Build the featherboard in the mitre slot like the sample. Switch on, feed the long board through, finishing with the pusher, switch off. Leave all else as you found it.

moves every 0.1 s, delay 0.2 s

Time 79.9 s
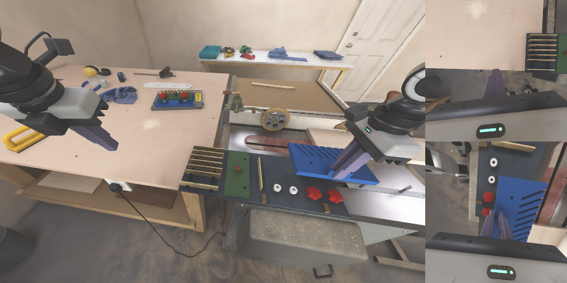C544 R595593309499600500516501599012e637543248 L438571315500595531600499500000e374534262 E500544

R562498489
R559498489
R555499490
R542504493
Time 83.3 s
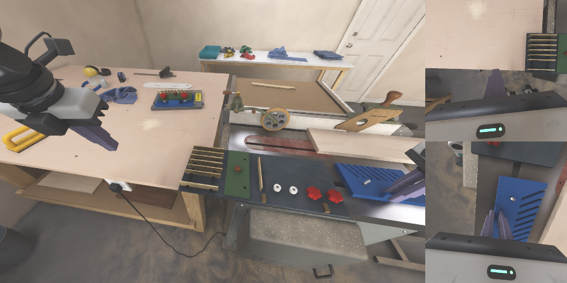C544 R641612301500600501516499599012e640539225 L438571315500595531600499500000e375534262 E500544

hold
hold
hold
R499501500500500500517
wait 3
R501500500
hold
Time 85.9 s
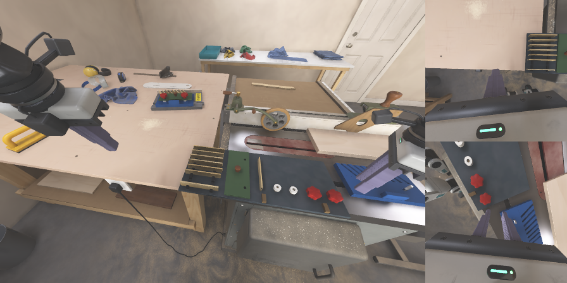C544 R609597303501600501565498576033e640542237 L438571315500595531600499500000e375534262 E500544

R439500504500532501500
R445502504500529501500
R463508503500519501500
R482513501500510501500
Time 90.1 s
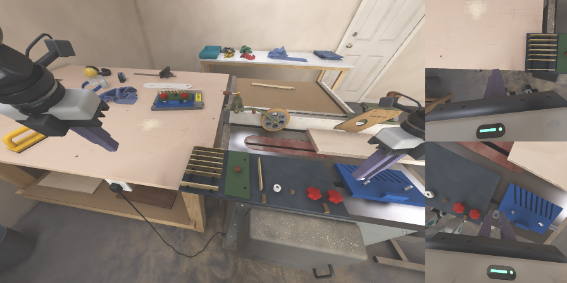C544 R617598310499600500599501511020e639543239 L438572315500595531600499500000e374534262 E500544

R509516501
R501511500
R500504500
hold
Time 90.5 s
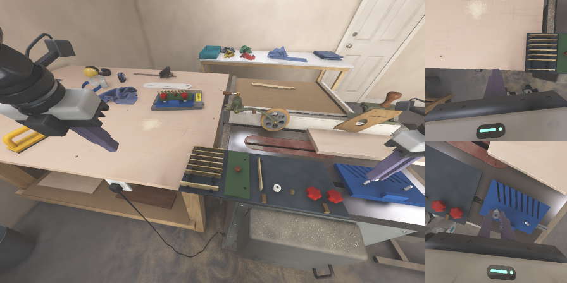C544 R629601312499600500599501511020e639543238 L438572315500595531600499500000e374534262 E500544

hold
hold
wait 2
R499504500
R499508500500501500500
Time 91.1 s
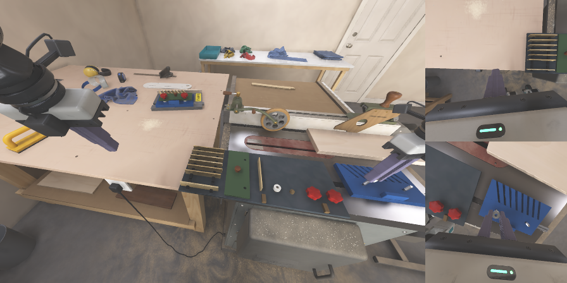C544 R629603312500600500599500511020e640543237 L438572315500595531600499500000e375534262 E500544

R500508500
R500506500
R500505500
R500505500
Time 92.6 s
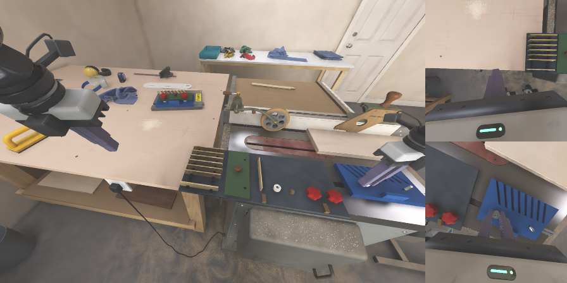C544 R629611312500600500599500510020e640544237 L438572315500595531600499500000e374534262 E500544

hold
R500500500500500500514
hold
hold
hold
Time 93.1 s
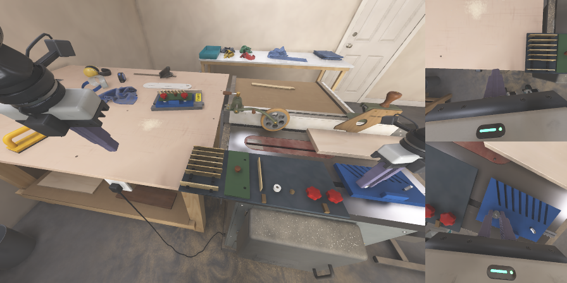C544 R629612312500600500599500510020e639544237 L438572315500595531600499500000e374534262 E500544

R500498500
R500486500
R499472500
R493468500
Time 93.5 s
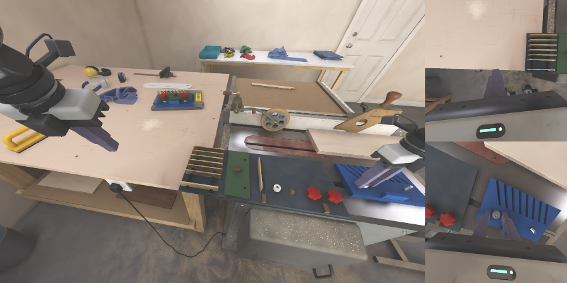C544 R629612312500600500599500510034e640544237 L438572315500595531600499500000e374534262 E500544

R483471499
R465481499
R448492498499500500500e498501515
R439498497e496501521
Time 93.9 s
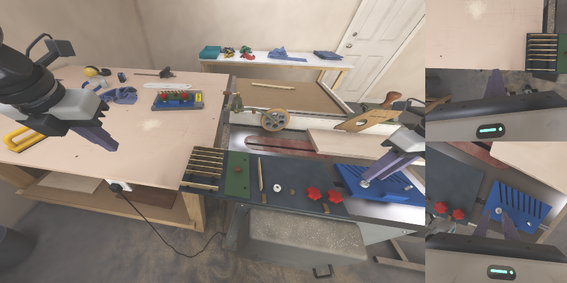C544 R626600312500600501599500510034e639543238 L438572315500595531600499500000e374534262 E500544

R436500497
R435501497
R435500497
R435500497
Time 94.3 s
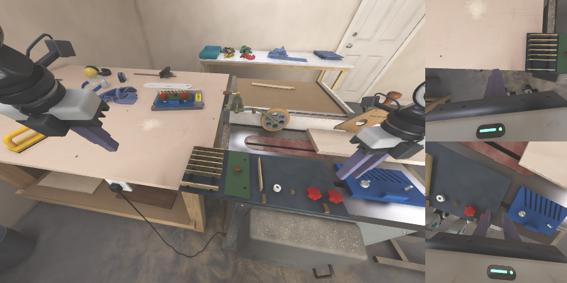C544 R604597311501600500599499510034e637544247 L438572315500595531600499500000e375534262 E500544

R436500497
R438500498e473504544
R444501498
R463508498
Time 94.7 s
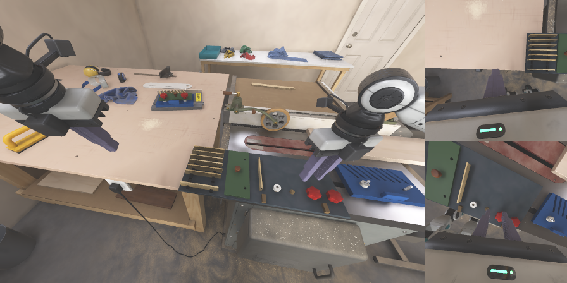C544 R576597309501600500599499510034e630547264 L438571315500595531600500500000e375534262 E500544

R483513499
R495510499
hold
hold
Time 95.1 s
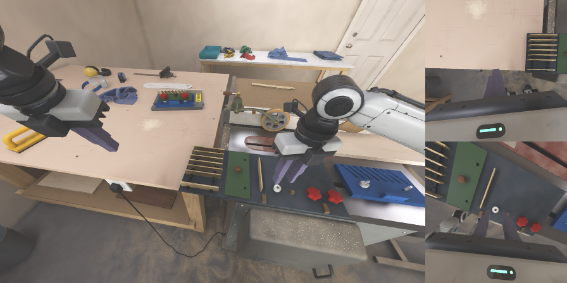C544 R556600308501600500599499510034e621550276 L438572315500595531600499500000e375534262 E500544

hold
hold
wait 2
R500511500
R500523500
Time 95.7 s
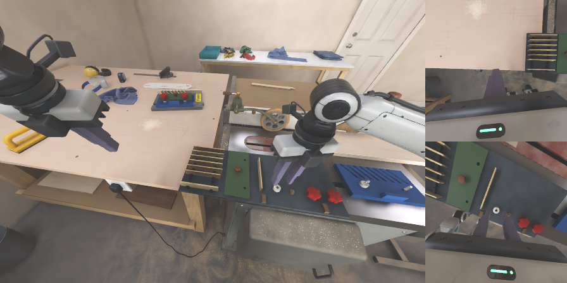C544 R555602308500600500599500510034e621550276 L438572315500595531600499500000e374534262 E500544

R501526499500499500500
R501522499
R500513500
hold
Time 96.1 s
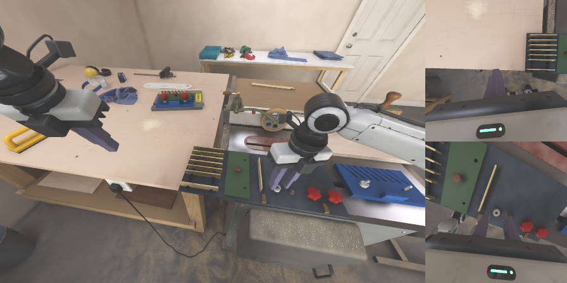C544 R555609308500600500599500511034e621554275 L438572315500595531600499500000e374534262 E500544

R500501500
hold
R500500500500500500466
hold
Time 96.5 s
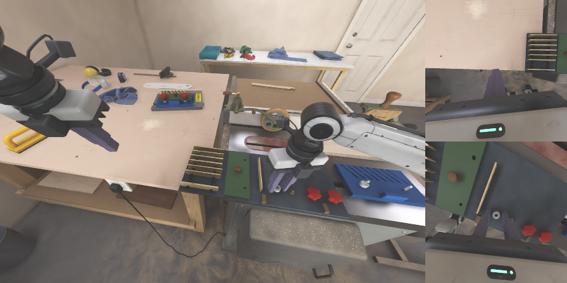C544 R555613308500600500599500511034e621555274 L438572315500595531600499500000e374534262 E500544

hold
hold
R500497500
R500486500
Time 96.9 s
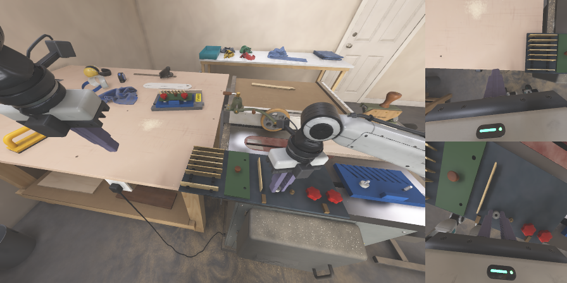C544 R555613308500600500599500511020e621555274 L438572315500595531600499500000e374534262 E500544

R501475500
R505470500
R513471499
R529480499
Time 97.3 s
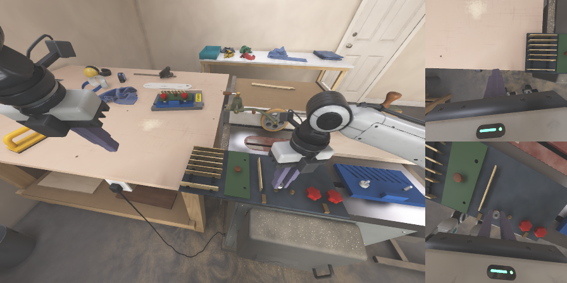C544 R555605308500600500599500511020e621553275 L438572315500595531600499500000e374534262 E500544

R545491500
R555497500
R559499499
R560500499
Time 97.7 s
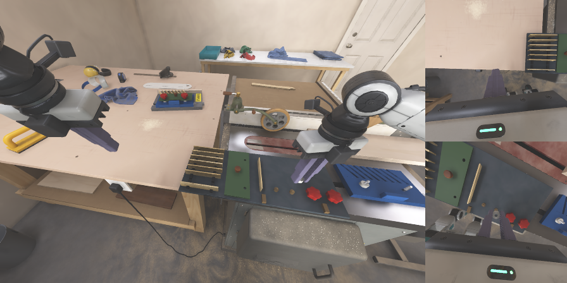C544 R570598308499600500599501511020e628548267 L438572315500595531600499500000e374534262 E500544

R561501500
R561500500
R560500499
R560500499
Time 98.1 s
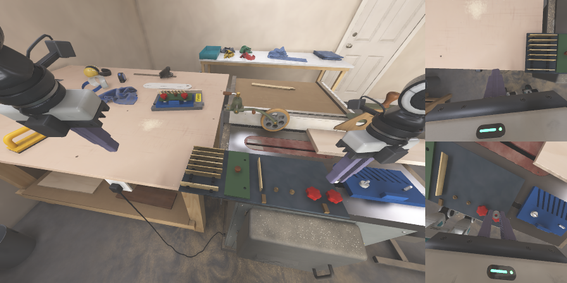C544 R593598308499600500599501511020e637545248 L438572315501595531600499500000e374534262 E500544

R560500500
R560500500501500499500
R561500499
R561500499
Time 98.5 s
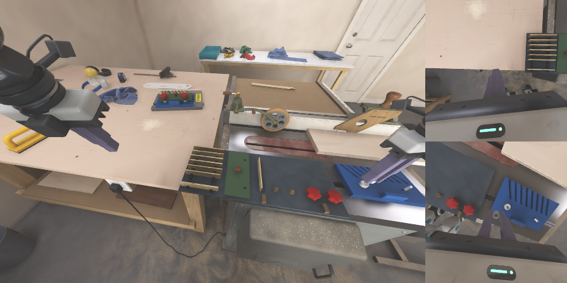C544 R623598307499600500599501511020e640542236 L438572315501595531600499500000e374534262 E500544

R559500500
R552502500
R542505500
R525511501
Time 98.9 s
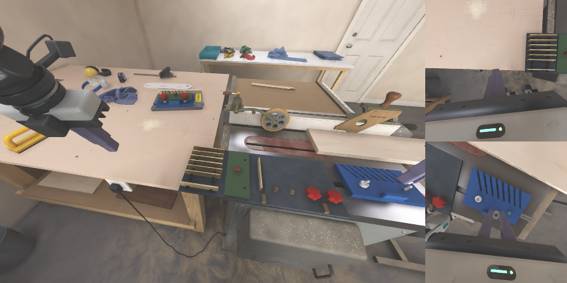C544 R649598307499600500599501511020e640541233 L438572315500595531600499500000e374534262 E500544

R509515501
R502511501
hold
R499501500
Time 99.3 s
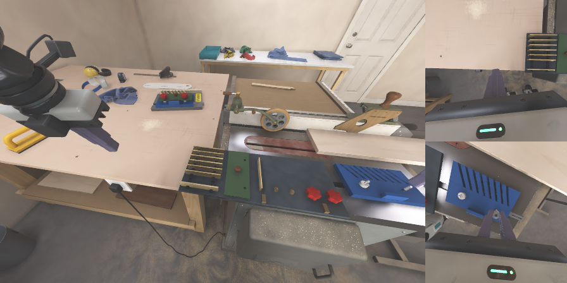C544 R659603307500600500599500511020e640542235 L438572315500595531600499500000e374534262 E500544

hold
hold
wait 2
R500504500
R500509499
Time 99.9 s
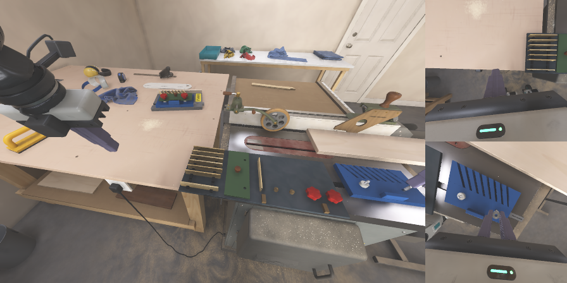C544 R659603307500600500599500511020e640542234 L438572315500595531600499500000e374534262 E500544

R500509499
R500506500
R500505500
R500504500
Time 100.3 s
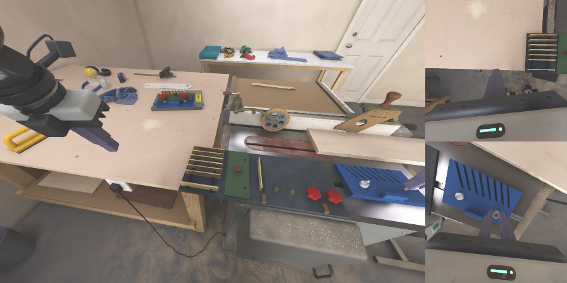C544 R659606307500600500599500511020e640542234 L438572315500595531600499500000e374534262 E500544

R500504500
hold
hold
hold
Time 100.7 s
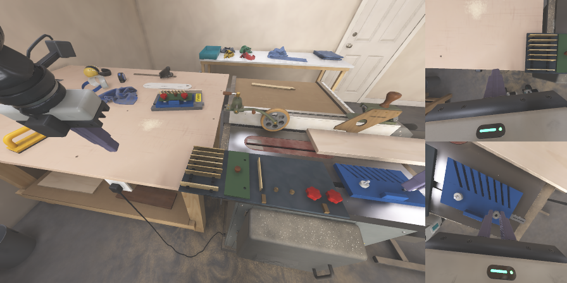C544 R659608307500600500599500511020e640542234 L438572315500595531600499500000e374534262 E500544

hold
R500505500
R500510500
R500511500
R500510500
R500506500
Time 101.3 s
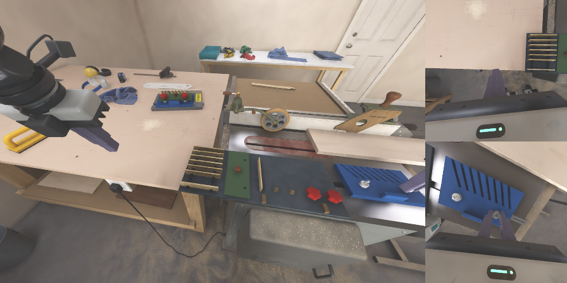C544 R659610307500600500599500511020e640542234 L438572315500595531600499500000e374534262 E500544

hold
R500500500
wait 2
R500500500499501500511
hold
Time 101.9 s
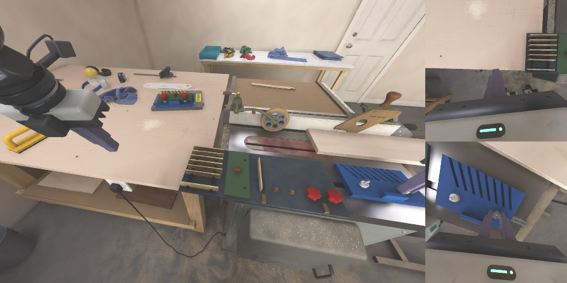C544 R659613307500600500599500511020e640543234 L438572315500595531600499500000e374534262 E500544

R500500500500500500500
hold
hold
hold
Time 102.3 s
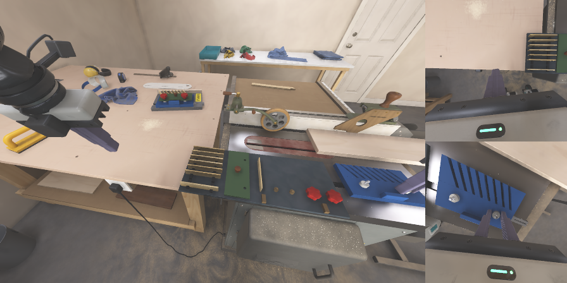C544 R659613307500600500599500510031e640543234 L438572315500595531600499500000e374534262 E500544

R500492500
R500478500
R500476500
R500488500
hold
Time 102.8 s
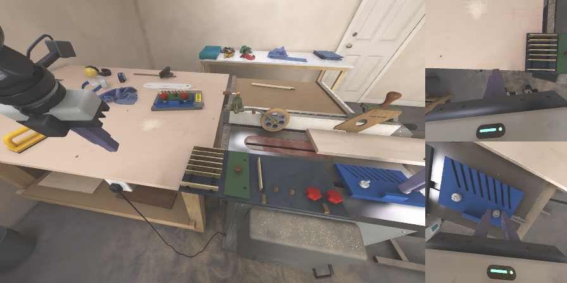C544 R659610307500600500599500510031e640542234 L438572315500595531600499500000e374534262 E500544

hold
hold
R493487501500500500484
R483476502500501500500
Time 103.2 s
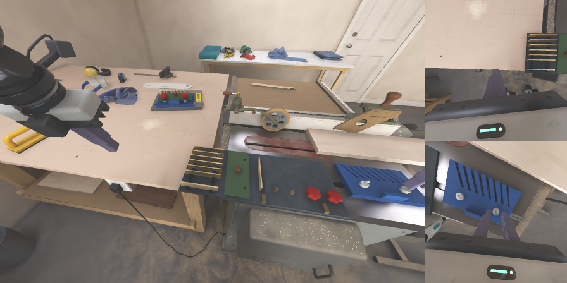C544 R659605307500600500599500510031e640542234 L438572315500595531600499500000e374534262 E500544

R466480505500502500500
R449492507500504500500
R439498508500504500500
R436500508499504501500
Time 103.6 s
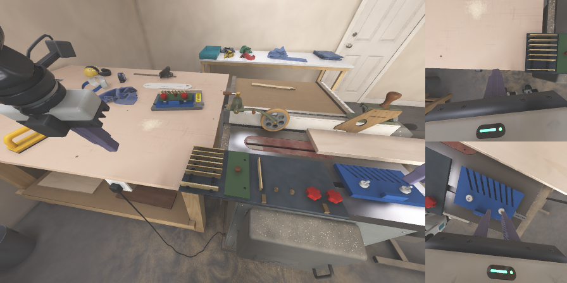C544 R651598308500600500600500509025e640542234 L438572315500595531600499500000e374534262 E500544

R436501509499504501500
R436501509500505501500
R435500509500505501500e493507529
R435500509500504501500
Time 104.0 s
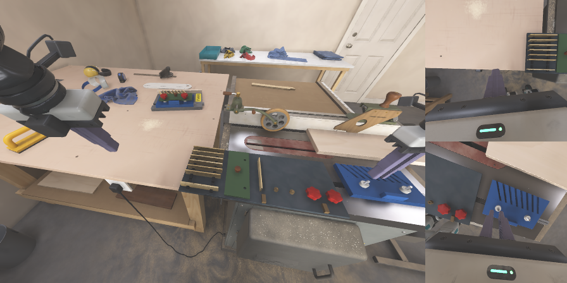C544 R624598312501600500600499502015e639544240 L438572315500595531600499500000e375534262 E500544

R436500509500504501500
R436501509500505501500
R436500509500505501500
R436500509500504501500e475502543
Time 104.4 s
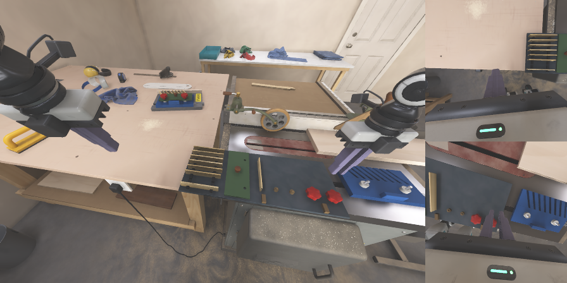C544 R596598315501600500600499496015e635548254 L438572315500595531600500500000e375534262 E500544

R437500509500504501500e472496542
R437500509500505501500e468492541
R440500508500504501500e465494538
R446501507500503501500e468492531
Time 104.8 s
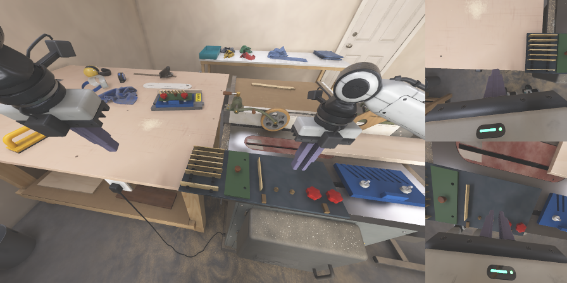C544 R567598319501600500599499489015e623549273 L438572315500595531600500501000e375534262 E500544

R465509505500503501500e480493518
R485514502e491498507
R497511500
hold
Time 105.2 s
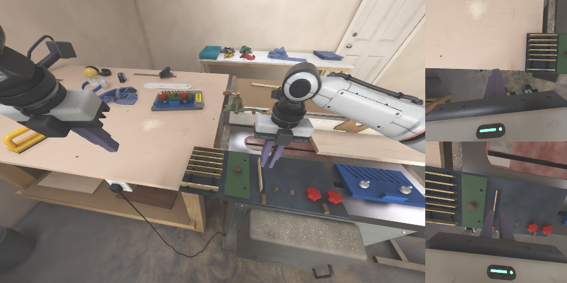C544 R545600322501600499599499483015e610546287 L438572315500595531600499500000e375534262 E500544

hold
hold
hold
hold
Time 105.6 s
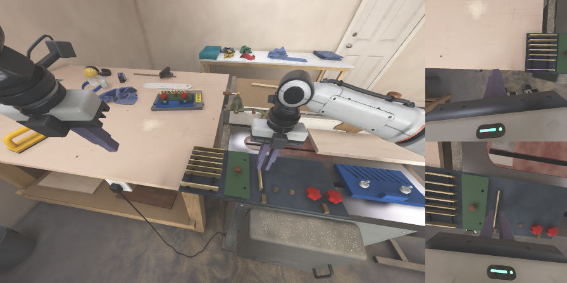C544 R544602322500600500599500483015e610547287 L438572315500595531600499500000e374534262 E500544

hold
R500509500
R500518501500499499500
R500521501
R500518500
R500511500
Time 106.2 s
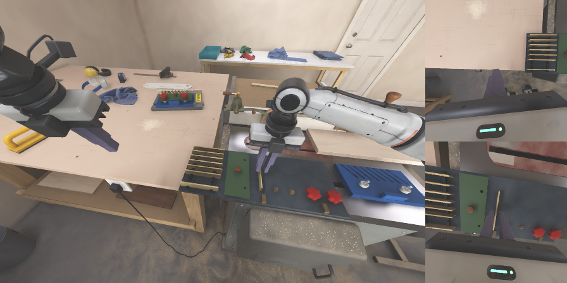C544 R544607322500600500599499484015e610549287 L438572315500595531600499500000e374534262 E500544

hold
hold
hold
R500500500500500500485
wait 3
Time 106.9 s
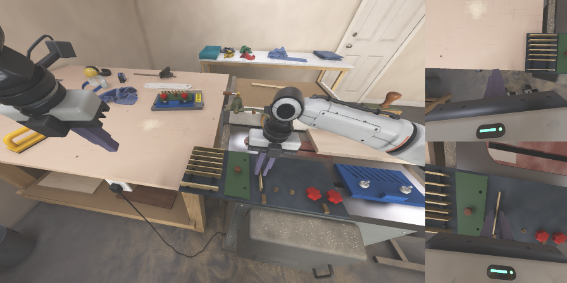C544 R544611322501600500599499484015e610551286 L438572315500595531600499500000e374534262 E500544

hold
hold
R500492500
R501479500
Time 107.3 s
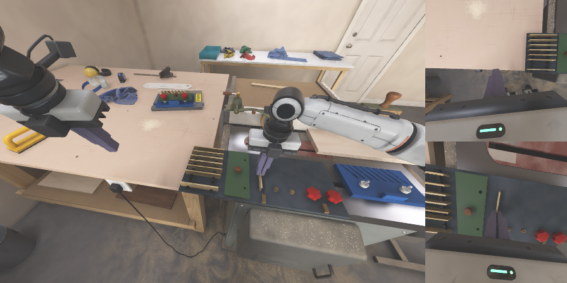C544 R544611322501600500599499484003e609551286 L438572315500595531600499500000e374534262 E500544

R510474501501498500500
R526479503500495500500
R542488506499492500500
R556495509500489500500
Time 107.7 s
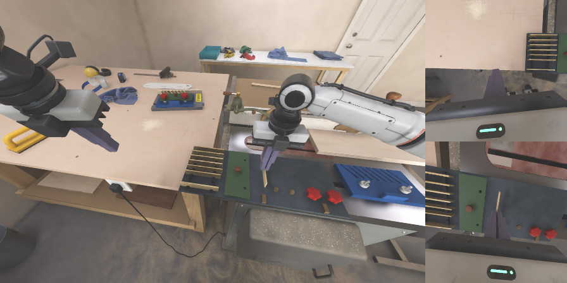C544 R548603323501600501599499486003e611548286 L438572315500595531600499500000e375534262 E500544

R563499509500488500500
R564500509500488500500e526495469
R564500509500488499500e521494472
R563500510500488499500e517495475
